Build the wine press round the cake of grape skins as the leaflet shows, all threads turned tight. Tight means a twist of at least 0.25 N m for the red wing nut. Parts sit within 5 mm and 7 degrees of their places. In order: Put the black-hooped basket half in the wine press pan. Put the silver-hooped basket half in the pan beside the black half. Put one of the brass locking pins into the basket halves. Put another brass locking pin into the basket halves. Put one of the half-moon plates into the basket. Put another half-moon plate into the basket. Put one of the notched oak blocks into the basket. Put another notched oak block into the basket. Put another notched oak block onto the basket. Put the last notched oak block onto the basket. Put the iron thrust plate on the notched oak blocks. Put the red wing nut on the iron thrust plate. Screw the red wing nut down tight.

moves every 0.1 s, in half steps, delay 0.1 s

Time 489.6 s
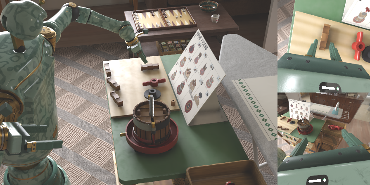C536 R432679451582538543554475420110e373728420 L497774700545589507515501401037e407695686

hold
hold
L501516498500502500500
L501532498
L501544498
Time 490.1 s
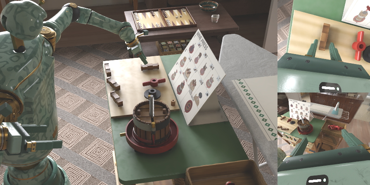C536 R432679451582538543554475420110e373728420 L497778700545589507514501401037e409695685

L498544499e521506494
L498532499e519502495
L500516500
hold
hold
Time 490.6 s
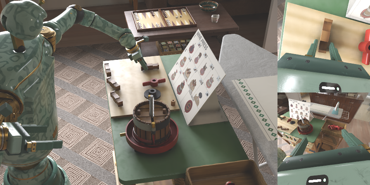C536 R432679451582538543554475420110e373728420 L497785699545589507514501401037e412697684

hold
L500500500500500500463
hold
hold
hold
L498494499
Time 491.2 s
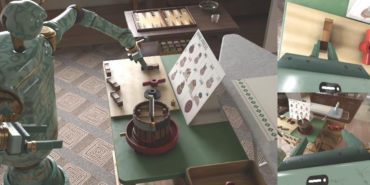C536 R432679451582538543554475420110e373728420 L497785699545589507514501401023e412697684

L498482499
L500464500
L499448502
L498454499
L500474500
